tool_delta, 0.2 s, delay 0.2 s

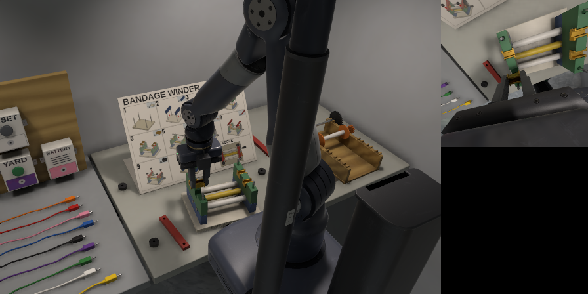R -33 713 816, 0 100 0, 93 0 36, 27. Base. Camera 851, 2 59 81, 100 -4 0

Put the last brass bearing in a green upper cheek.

R500499512501500500474 B500500500
